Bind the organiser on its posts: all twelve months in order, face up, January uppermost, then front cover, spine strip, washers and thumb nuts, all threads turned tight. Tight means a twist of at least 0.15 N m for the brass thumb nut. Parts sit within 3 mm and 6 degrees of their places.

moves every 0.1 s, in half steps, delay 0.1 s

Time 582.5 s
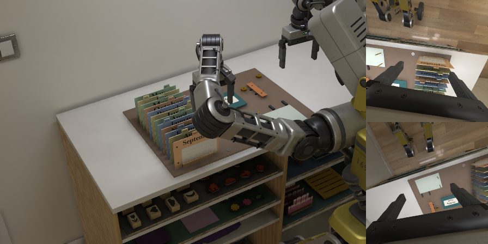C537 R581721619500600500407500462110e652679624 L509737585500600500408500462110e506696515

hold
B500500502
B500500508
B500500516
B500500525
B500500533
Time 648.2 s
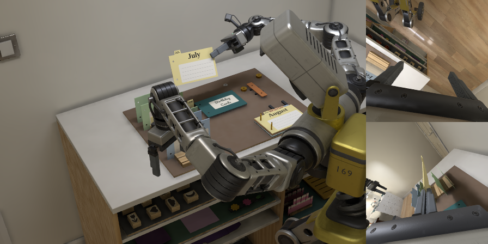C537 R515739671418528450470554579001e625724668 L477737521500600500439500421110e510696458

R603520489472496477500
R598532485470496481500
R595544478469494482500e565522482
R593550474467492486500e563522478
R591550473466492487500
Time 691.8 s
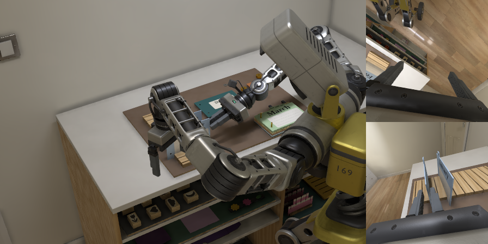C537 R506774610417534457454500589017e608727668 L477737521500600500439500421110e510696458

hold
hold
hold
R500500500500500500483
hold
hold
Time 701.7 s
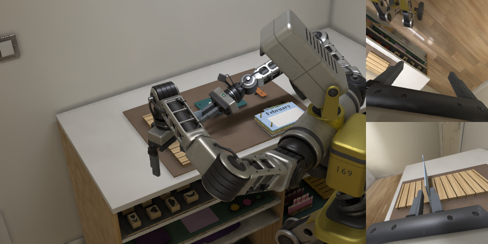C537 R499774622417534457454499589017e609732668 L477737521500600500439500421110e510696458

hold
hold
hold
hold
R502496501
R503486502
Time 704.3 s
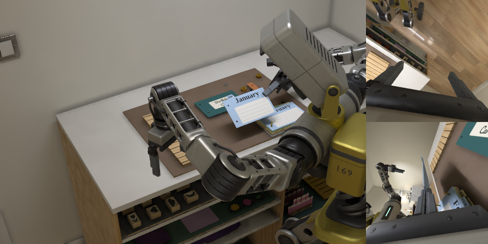C537 R560767643430518431479588544001e662736656 L477737521500600500439500421110e510696458

R571518522471500481500
R572518520471500481500
R571516522470500481500
R568516522470500481500e518510480
R558518519475500483500e514508487
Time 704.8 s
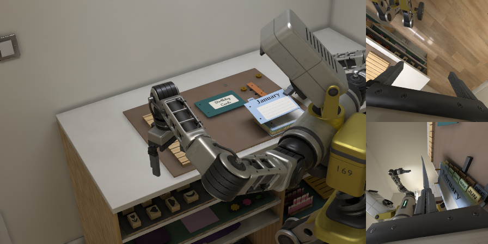C537 R580772649432510427497599517001e670737650 L477737521500600500439500421110e510696458

R545522514482500487500
R529524510487500490500
R511518504
R503512499
R501506498
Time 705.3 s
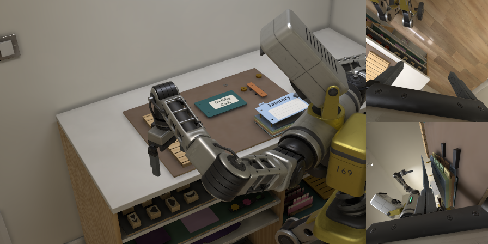C537 R589777652433506426506600504001e671738649 L477737521500600500439500421110e510696458

hold
hold
R497504501498500499500
R496508500
R496512500
R498514499
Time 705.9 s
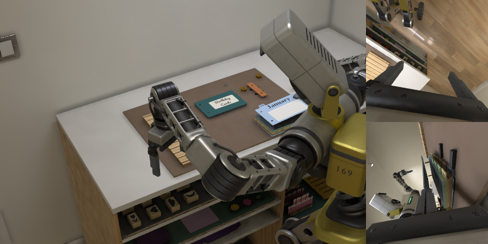C537 R589779652433506426506600503001e670738650 L477737521500600500439500421110e510696458

R500516500502500497500
R500514500503500495500
R500508500502500497500e497494505
R500502500
hold
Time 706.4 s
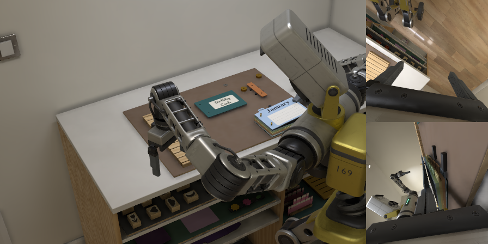C537 R589782652433509426509600504001e669737651 L477737521500600500439500421110e510696458

hold
R500500500500500500516 L500500500500500500460
L500500500500500500460
L500500500500500500460
L500500500500500500460
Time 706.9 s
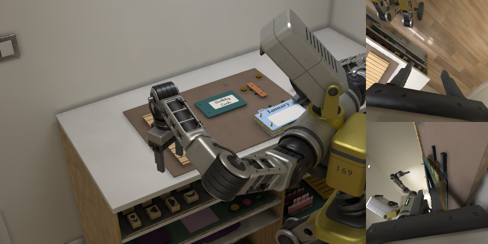C537 R588782652433509426509600505017e668737651 L477737521500600500439500421062e510696458

L500500500500500500460
L500500500500500500467
hold
hold
L500502500
R504498505503500499500 L501512507504502500500
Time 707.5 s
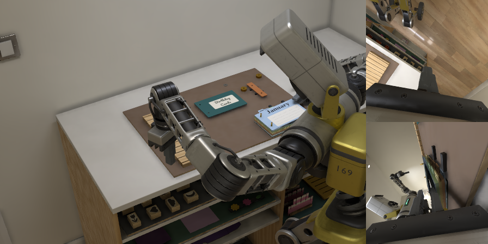C537 R589782652433509426509600504017e668737651 L477737521500600500439500421000e510696458

R510496510507500499500 L499528518512502500500
R520492521507500499500 L498552531521504500500
R529486530506498501500 L498572545529506502500
R528472532 L498584552533506503500
R519462527504498500500 L499586555536508502500
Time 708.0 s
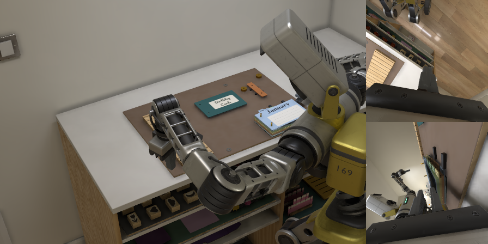C537 R593780656433513426509599509017e670737650 L476748528500599515437511423000e507705455

R500468521510492499500 L498586556537508500500
R482480515517484498500 L498586556537506500500
R468494512522478498500 L498588556536506502500
R462504511524476498500 L498584556536508502500
R458508513526476499500 L498570561535508504500e502608508
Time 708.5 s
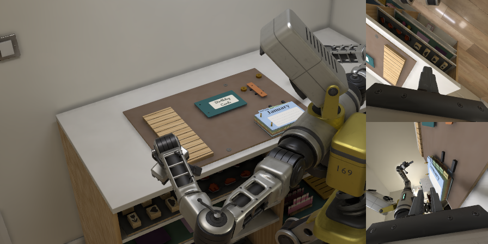C537 R592774662442523422508597522017e667736653 L476772543501588547432535436000e502733451

R460510514526476499500 L500554569533508507500e501608519
R460510514527476497500 L503526584531508511500e493600537
R460510514527476497500 L507502598529506514500
R457510515527476497500 L507490605528506516500
R457508515526476499500 L509484606525508517500
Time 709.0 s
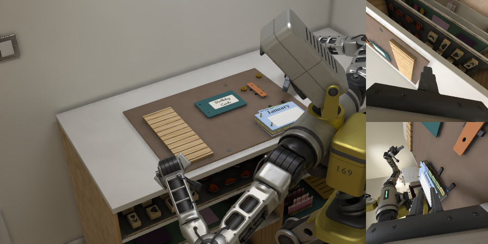C537 R580776666462544419502588547017e652734662 L477784565500570571424546454000e501761459

R459508516526474499500 L509480606525508517500
R461508517527474497500 L512482605525506517500
R459508516527476497500 L513486604519504515500
R458508518527476497500 L514490600510502515500
R458508518527476497500 L518496598498500512500
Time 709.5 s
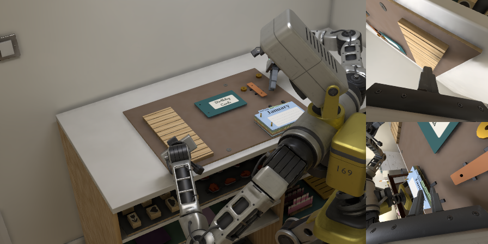C537 R569778670482565426490573567017e635731668 L480780594496552585414542470000e497778482

R458506518527476497500 L519502596487496511500
R460506518527476497500 L522504595480494511500
R459508520526474499500 L525506594478494510500
R457508519528474500500e439482498 L525506594480494511500
R457506519529476498500e444480493 L525504594480494511500
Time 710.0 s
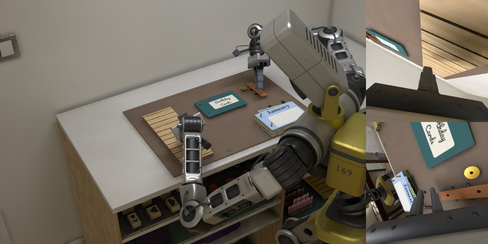C537 R557780675500582443474555579017e618728669 L487780622488561579411528464000e494780515

R459506520527478497500e443480491 L525502594480496511500
R461510519524478498500e446486490 L525504594480496511500
R469516514520482497500e459496491 L523506593480494511500
R479524509513488498500 L522508586481494510500
R490526506507494499500 L517518567486496508500
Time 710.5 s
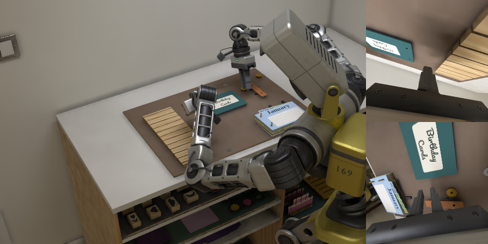C537 R546783680512593465458537583017e604724667 L494781648477573565411510456000e499769547

R496520502 L510526543491498504500
R498510499 L503526520
L501520507
R501500498 L500512500
L500506500500500500500
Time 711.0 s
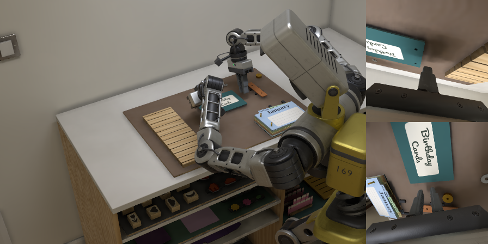C537 R545787681513594469456534583017e601725666 L497786659472576558411503454000e506764558

L498502499
hold
hold
hold
R500508500500500500483 L500510500
R497516501 L502518501
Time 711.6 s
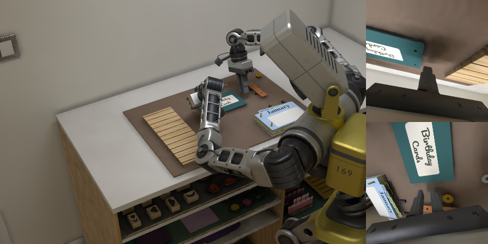C537 R545787681513594468456534583017e602725667 L497786659472576558411503454000e506765558

R497522501 L501522503
R496522500 L504522505
R490514497 L509514505
R487504495 L512506507
R486500492 L514500508
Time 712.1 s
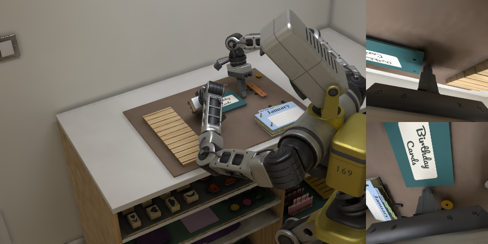C537 R544792681513594468456534583000e600728666 L497792660472576558411503454000e508767558

R488500493 L512500507
hold
L511500504
hold
hold
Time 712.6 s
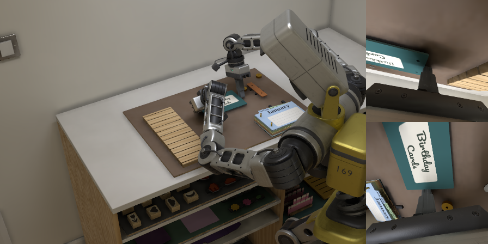C537 R543792680514594469456534583000e598728666 L498792660471576558412502453000e509766559

R491492495 L511492504
R494484494 L513484505
R503470490 L522468501
R515460486 L535458495
R536456477 L556454486
R553456471 L574456480
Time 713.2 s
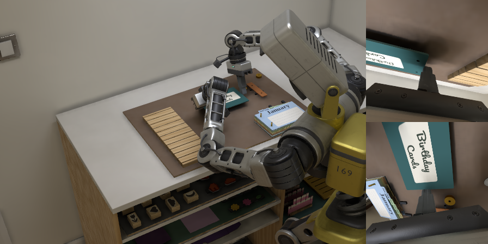C537 R545787679515594469456534583000e602725667 L501786659471577557412502453000e508765559

R564456468 L585458477
R566456464 L588458474e508496509
R567460462 L587460471
R568466461 L588464470
R569480456 L589480465
